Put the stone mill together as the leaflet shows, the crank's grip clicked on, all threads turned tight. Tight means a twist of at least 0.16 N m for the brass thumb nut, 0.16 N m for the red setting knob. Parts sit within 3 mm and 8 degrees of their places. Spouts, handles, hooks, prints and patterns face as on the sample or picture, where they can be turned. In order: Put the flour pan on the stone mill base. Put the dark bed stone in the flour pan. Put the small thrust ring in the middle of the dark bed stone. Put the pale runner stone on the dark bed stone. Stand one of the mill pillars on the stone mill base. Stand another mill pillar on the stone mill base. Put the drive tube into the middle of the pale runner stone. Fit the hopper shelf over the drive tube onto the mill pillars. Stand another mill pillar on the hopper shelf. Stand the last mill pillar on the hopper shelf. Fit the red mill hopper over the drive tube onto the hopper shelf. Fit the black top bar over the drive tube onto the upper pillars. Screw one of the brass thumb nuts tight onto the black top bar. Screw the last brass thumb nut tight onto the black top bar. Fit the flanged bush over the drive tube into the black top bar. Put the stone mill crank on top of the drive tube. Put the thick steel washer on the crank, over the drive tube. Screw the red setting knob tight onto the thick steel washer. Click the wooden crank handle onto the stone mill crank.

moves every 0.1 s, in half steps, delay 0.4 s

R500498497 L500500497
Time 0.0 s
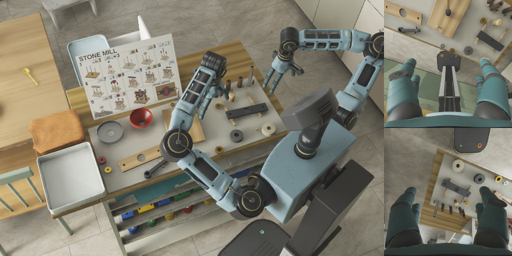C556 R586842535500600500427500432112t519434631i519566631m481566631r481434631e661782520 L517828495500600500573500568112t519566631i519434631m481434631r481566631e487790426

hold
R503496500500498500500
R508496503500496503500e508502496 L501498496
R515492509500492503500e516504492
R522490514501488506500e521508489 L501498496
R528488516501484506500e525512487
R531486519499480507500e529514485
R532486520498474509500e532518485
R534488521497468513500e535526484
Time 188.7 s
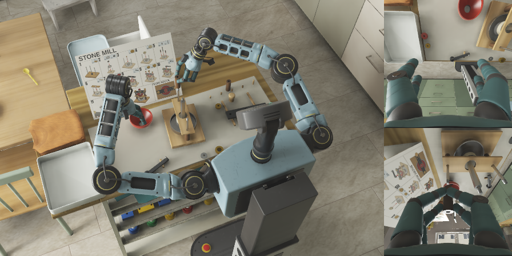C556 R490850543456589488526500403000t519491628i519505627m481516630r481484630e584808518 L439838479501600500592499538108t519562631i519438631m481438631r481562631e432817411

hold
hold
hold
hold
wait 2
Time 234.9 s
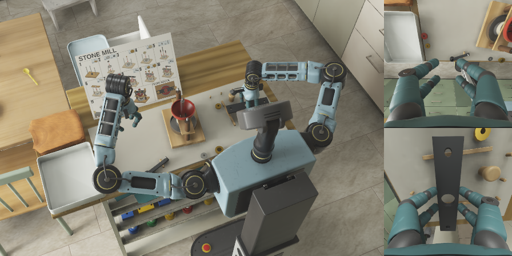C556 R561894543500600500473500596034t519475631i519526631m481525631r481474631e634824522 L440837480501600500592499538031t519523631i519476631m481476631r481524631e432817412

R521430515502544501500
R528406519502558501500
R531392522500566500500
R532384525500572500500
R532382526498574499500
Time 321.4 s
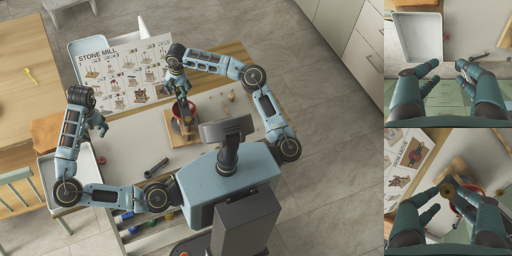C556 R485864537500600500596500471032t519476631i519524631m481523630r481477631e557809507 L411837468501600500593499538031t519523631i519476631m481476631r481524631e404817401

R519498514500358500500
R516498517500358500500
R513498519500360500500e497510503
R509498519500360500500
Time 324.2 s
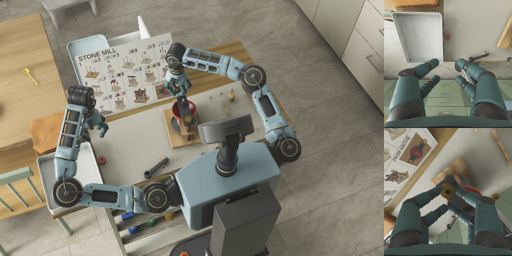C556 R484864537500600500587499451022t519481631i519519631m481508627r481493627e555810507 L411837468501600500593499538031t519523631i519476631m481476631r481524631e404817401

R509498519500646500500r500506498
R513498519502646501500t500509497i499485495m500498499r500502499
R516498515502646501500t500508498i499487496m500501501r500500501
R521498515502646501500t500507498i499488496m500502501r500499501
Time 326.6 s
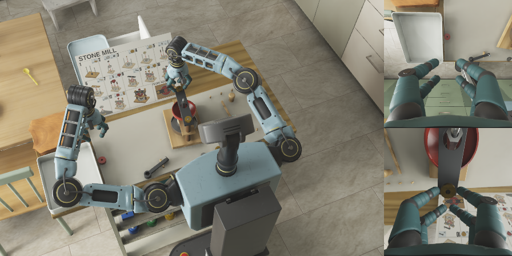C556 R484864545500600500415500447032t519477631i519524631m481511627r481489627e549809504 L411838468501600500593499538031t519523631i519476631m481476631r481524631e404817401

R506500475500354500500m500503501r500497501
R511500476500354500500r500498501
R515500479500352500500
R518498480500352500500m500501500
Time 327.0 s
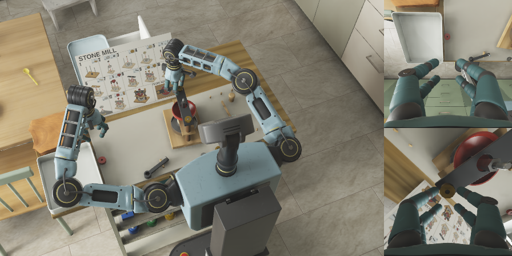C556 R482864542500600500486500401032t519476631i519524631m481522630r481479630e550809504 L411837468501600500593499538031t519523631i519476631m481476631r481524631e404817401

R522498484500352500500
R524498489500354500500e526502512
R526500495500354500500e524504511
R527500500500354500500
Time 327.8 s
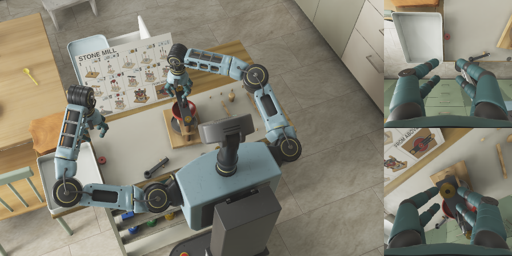C556 R487864537500600500600500504032t519476631i519525631m481524631r481476631e559809508 L411837468501600500593499538031t519523631i519476631m481476631r481524631e404817401

R513500521500352500500
R508500521500354500500
R504500522500354500500
R500500521500358500500t500504500i500495500m500496500r500505500
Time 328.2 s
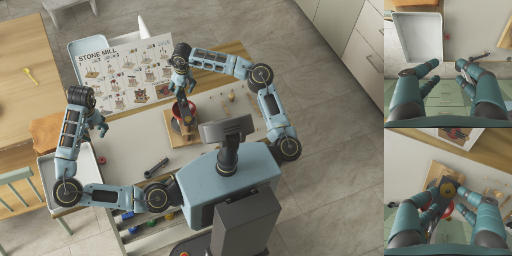C556 R490864538500600500561500580032t519476631i519525631m481524631r481476631e562812510 L411837468501600500593499538031t519523631i519476631m481476631r481524631e404817401

R497498516502376501500e480506496
R497500510502408501500t500504500m500496500r500505500
R499498502502466501500t499500500i500499500m500499500r500502500
R506498495500524500500t500505498i500491497m500492497r500509497
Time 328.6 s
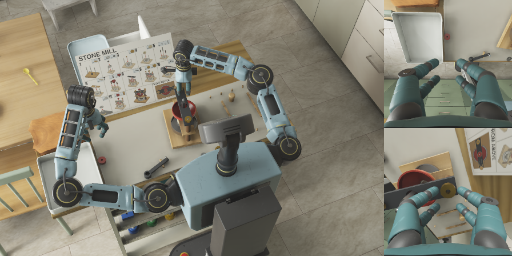C556 R491864542500600500478500598032t519476631i519525631m481524631r481476631e561815511 L411837468501600500593499538031t519523631i519476631m481476631r481524631e404817400

R508498486500580500500t500510496i500483493m500484494r500517493
R510500480500618500500t500514495i500478491m500479492r500520491
R509498476500638500500m500485494
R504498474500644500500t500514495i500478491m500490496r500509496
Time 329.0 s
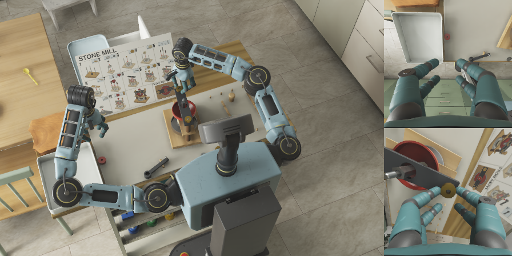C556 R490864544500600500437500578025t518480631i519521631m481520631r481481631e560815510 L411837468501600500593499538031t519523631i519476631m481476631r481524631e404817400

R499498475500646500500e499484496
R494498477500648500500e494482492
R489498480499648502500e488484492
R486498483499648502500e484488491
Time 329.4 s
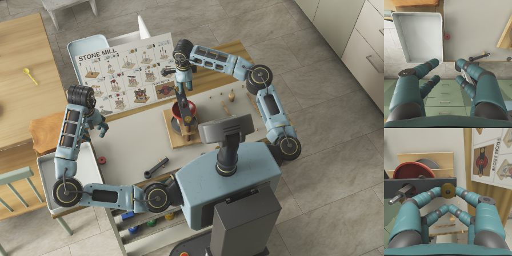C556 R491864541500600500499500600021t518482630i519519630m481507626r481495626e562814511 L411837468501600500593499538031t519523631i519476631m481476631r481524631e404817400

R485498487499646502500e480490490
R481498492500646500500
R482498497500646500500
R481498501500648500500t500513496i500479492m500493497r500507497
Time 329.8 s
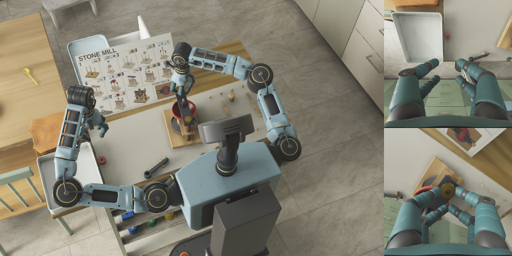C556 R489864538500600500576500565020t518482630i519519630m481506626r481495626e561811509 L411838468501600500593499538031t519523631i519476631m481476631r481524631e404817400

R483498507500648500500
R484498512500648500500
R489498515502646501500t500512496i500482493m500494498r500506498
R493498517502646501500t500511497i500484494m500496499r500504499
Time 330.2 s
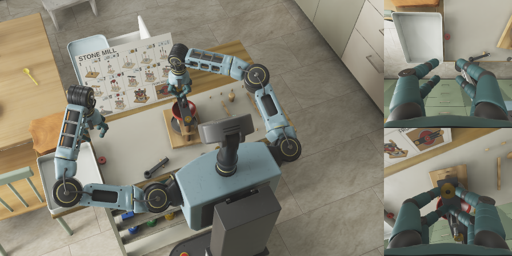C556 R486864537500600500599500483020t518482630i519518630m481506626r481495626e557809507 L411837468501600500593499538031t519523631i519476631m481476631r481524631e404817401

R498498520502646501500t500509497i500486495m500498499r500501499
R502498521500648500500t500508498i500488496m500501500r500499500
R508500521500648500500t500506498i500491497m500503501r500497501e478500489
R511500518500646500500t500505499i500492498m500504502r500496502
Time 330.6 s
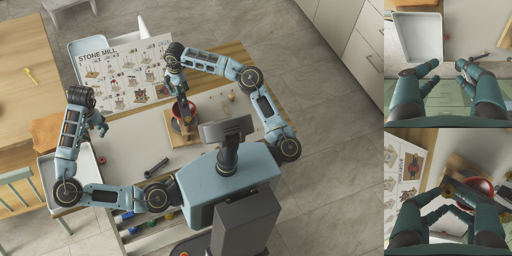C556 R482864539500600500550500414021t518482630i519518630m481507627r481495627e552809505 L411837468501600500593499538031t519523631i519476631m481476631r481524631e404817401

R516500517500646500500m500504501
R519500514500646500500m500502501r500498501
R524500509500646500500m500501500
R525500506502642501500t501505499i500492498m500501500r500499500
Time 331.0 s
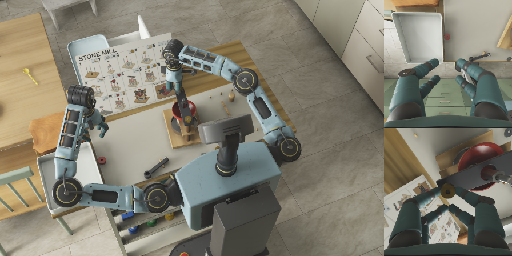C556 R482864543500600500466500406021t518481630i519519631m481509628r481493627e549809503 L411837468501600500593499538031t519523631i519476631m481476631r481524631e404817401

R523498501502622501500t501504499i500493498r500498500
R519500499500596500500m500502500
R513500498500558500500t500503499i500494498m500502501r500498501
R509500498500528500500t500504499i500492498m500501500r500499500
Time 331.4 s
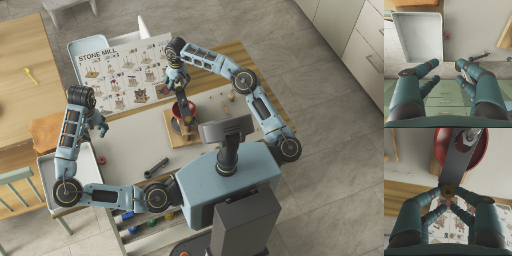C556 R485864546500600500410500456022t518481631i519519631m481511629r481490629e549808503 L411837468501600500593499538031t519523631i519476631m481476631r481524631e404817401

Rt500506498i500489496m500497499r500503499
Ri500488496m500496498r500504498
Rt500508498i500487496m500495499r500505499
R502500499499496502500t500506498i500490497m500497499r500503499
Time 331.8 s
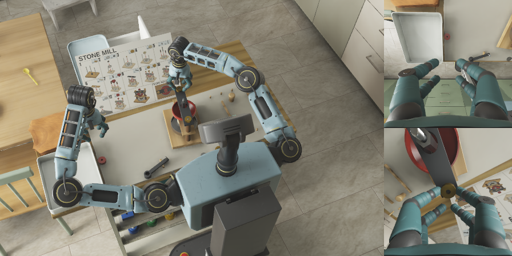C556 R487864546500600500402500518022t519481631i519520631m481513629r481488629e552806504 L411837468501600500593499538031t519523631i519476631m481476631r481524631e404817401

R501500498499476502500t500502499i500497499m500501500r500499500
R494500498500448500500t500499500i500501500m500504501r500496501
R489498497500410500500t500496500i500503500m500506501r500493501
R483498493500382500500t500495500i500505500m500507501r500493501
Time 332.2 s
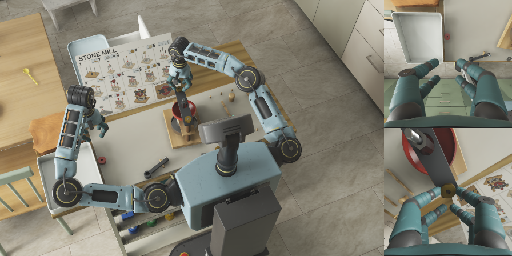C556 R488864546500600500402500519021t519482631i519519631m481509628r481492628e552806504 L411837468501600500593499538031t519523631i519476631m481476631r481524631e404817401

R483498488500364500500i500504500
R484500485500356500500i500502500m500506501r500493501
R489500482502354501500m500506502r500493502
R492500479502352501500m500506502r500493502e496502499
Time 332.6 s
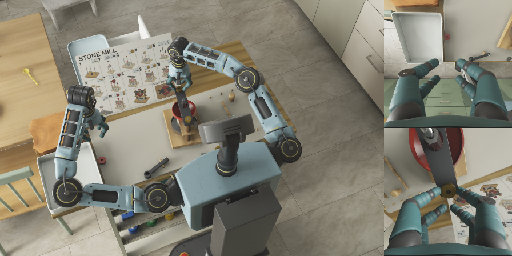C556 R486864546500600500401500485026t519479631i519522631m481513628r481488628e550808504 L411837468501600500593499538031t519523631i519476631m481476631r481524631e404817401

R497498476500352500500r500495502e502498499
R501498477500354500500m500503501r500496501
R505498476500354500500m500502500
R509500476500354500500m500502500
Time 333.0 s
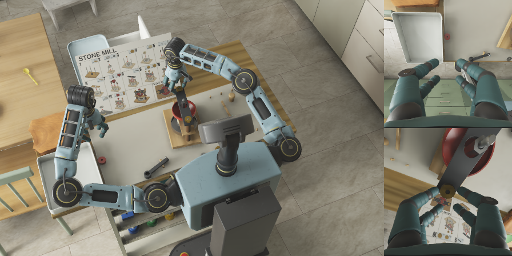C556 R483864544500600500437500422032t519476631i519525631m481519629r481482629e549810504 L411837468501600500593499538031t519523631i519476631m481476631r481524631e404817401

R515500477500354500500
R518500480500354500500
R521498485500354500500
R524498489500354500500
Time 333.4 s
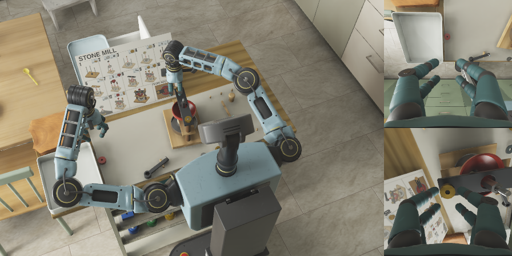C556 R482864540500600500530500405032t519476631i519525631m481523631r481477631e552809505 L411837468501600500593499538031t519523631i519476631m481476631r481524631e404817401

R526498495500354500500
R527500500500354500500
R526500504498354499500e520508508
R524500509500354500500
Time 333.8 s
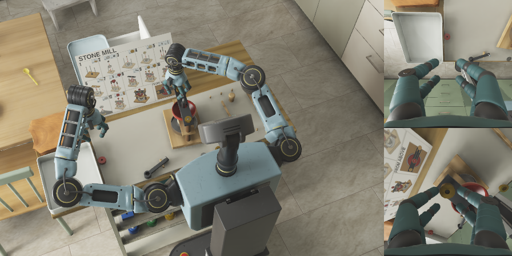C556 R485864537500600501592500462032t519476631i519525631m481524631r481476631e557809507 L411837468501600500593499538031t519523631i519476631m481476631r481524631e404817401

R521498513500354500500
R516498515500352500500
R513500519500352500500
R508500521500354500500
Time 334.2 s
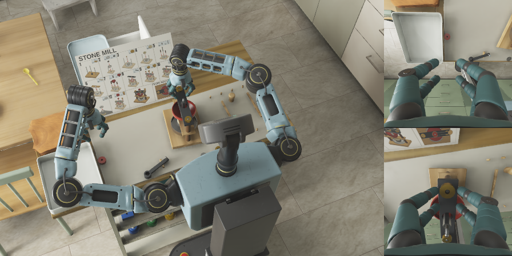C556 R489865537500600500589500546032t519476631i519525631m481524631r481476631e561811509 L411837468501600500593499538031t519523631i519476631m481476631r481524631e404817401

R504500522500354500500
R500500521500358500500t500504500i500495500m500496500r500505500
R495498515500378500500
R497498511502408501500i500495500m500496500r500505500
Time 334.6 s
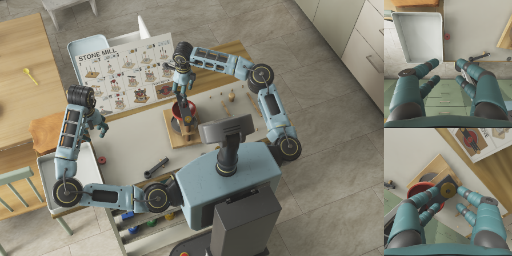C556 R491864540500600500532500595032t519476631i519525631m481524631r481476631e562813510 L411837468501600500593499538031t519523631i519476631m481476631r481524631e404817401

R499498502502466501500t500500501i500498500m500499500r500502500
R506498495500524500500t500505499i500490497m500491498r500509497
R510498486500580500500t500510496i500482493m500483494r500516493e506488500
R510500480500618500500t500514494i500478490m500479491r500520491e513484500
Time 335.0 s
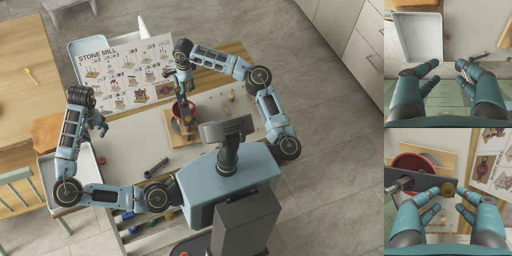C556 R491864544500600500445500584026t519480631i519521631m481521631r481480631e559816510 L411837468501600500593499538031t519523631i519476631m481476631r481524631e404817401

R508498475500638500500i500479491m500485493
R504498474500644500500t500514495i500477491m500490496r500510496
R499498475500646500500
R495498475500646500500
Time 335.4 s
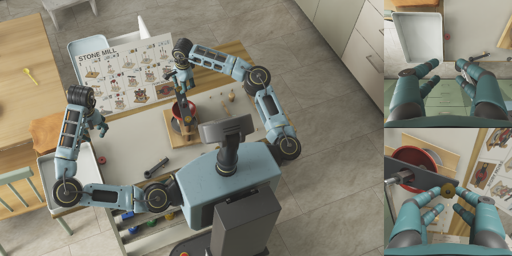C556 R491865543500600500459500591021t519481630i519519631m481511628r481491627e561815510 L411838468501600500593499538031t519523631i519476631m481476631r481524631e404817401

R489498480499648502500t500513496i500478491m500492497r500508497
R486498483499648502500t500512496i500480492m500494497r500506497e482486490
R483498487499648502500t500510497i500482493m500496498r500504498
R482498490500646500500t500508498i500486495m500499500r500501500
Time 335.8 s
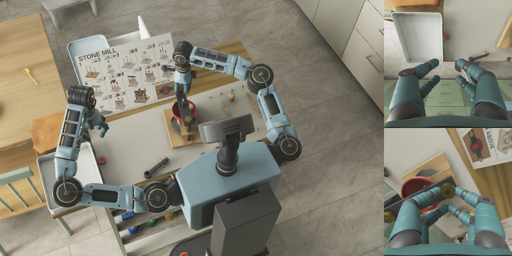C556 R491865539500600500542500591020t519482630i519518631m481506627r481495626e562812510 L411837468501600500593499538031t519523631i519476631m481476631r481524631e404817400

R480498496500646500500t500507498i500488496m500501500r500499501
R481498501500646500500t500506499i500490497m500503501r500497501
R481498507500648500500t500505499i500492497m500504501r500496501
R484498512502648501500t500504499i500493498m500504501r500496501
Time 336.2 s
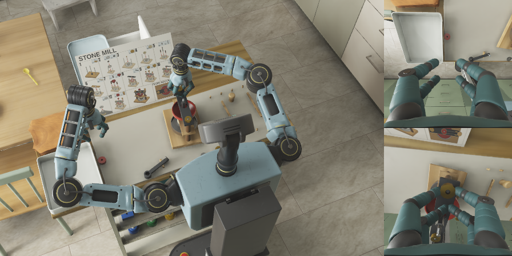C556 R488865537500600500597500526021t519481630i519518631m481507627r481494627e559810508 L411837468501600500593499538031t519523631i519476631m481476631r481524631e404817400

R487500515502648501500i500494498m500504501r500496501
R492500519502646501500t500505499i500493498m500502501r500498501
R498498520500646500500t500507498i500489496m500498499r500502499
R502498521500646500500t500509497i500486495m500494498r500506498e475502486
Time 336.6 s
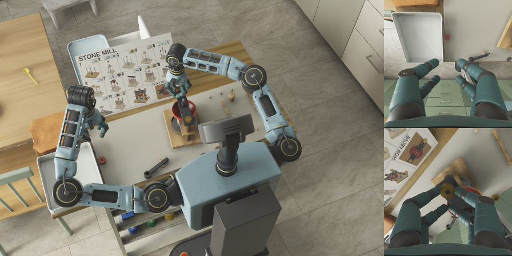C556 R484865537500600500582500443022t519481631i519519631m481510628r481491628e554810506 L411837468501600500593499538031t519523631i519476631m481476631r481524631e404817400

R506500521500646500500e483500487
R511498520502646501500t500508498i500487496m500497499r500503499e486498492
R516498517502646501500t500506498i500489496m500501500r500499500e497498495
R521498515500648500500t500505498i500491497m500503501r500497501e501494496
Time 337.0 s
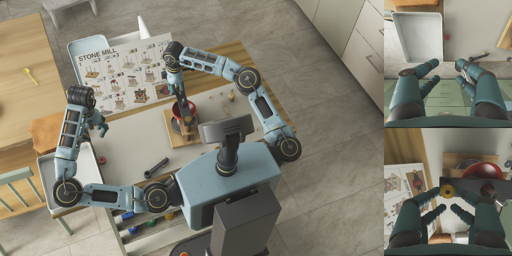C556 R482865540500600500519500402022t519481631i519519631m481512629r481489629e550810505 L411837468501600500593499538031t519523631i519476631m481476631r481524631e404817401

R524500509499648502500t500504499i500493498m500505502r500495502
R525498506500644500500t500503499
R522498503500622500500t500506499i500489497m500499500r500501500
R519498499500594500500t500508498i500487496m500496499r500504499
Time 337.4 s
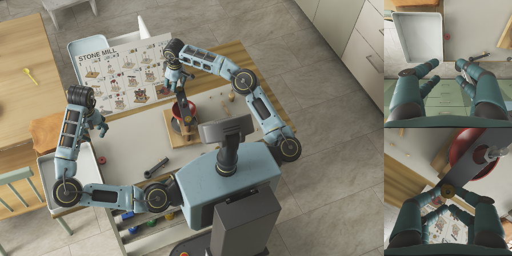C556 R483865544500600500437500422021t518481631i519519631m481508627r481493627e548809503 L411837468501600500593499538031t519523631i519476631m481476631r481524631e404817401

R513498498500558500500m500495498r500505498
Rt500507498i500489496m500498499r500502499
Rt500504499i500491498m500503501r500497501
Rt500503499i499493498m500505502r500495502
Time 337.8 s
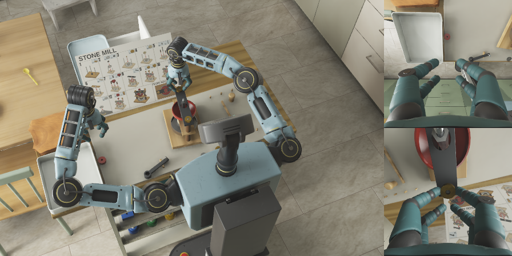C556 R487865546500600500400500502022t518481631i519519631m481511629r481490629e551806504 L411837468501600500593499538031t519523631i519476631m481476631r481524631e404817401

Rt500502499i499495498m500506502r500494502
R502500499500496500500i500496499m500503501r500497501
R501500498500476500500t500501500i500499500m500499500r500501500
R496500499500448500500t500499500i500501500m500498499r500502499
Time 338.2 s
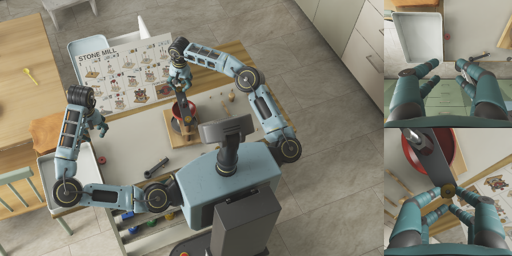C556 R487865546500600500402500520021t518481631i519519631m481509628r481493628e552805504 L411837468501600500593499538031t519523631i519476631m481476631r481524631e404817401

R490500497500410500500t500497500i500503500m500500499r500500499
R485500493500380500500t500495500i500505500m500503500r500497500
R483498488500362500500i500505499m500509501r500490501
R484498485499356502500t500498500i500503500m500510502r500489502
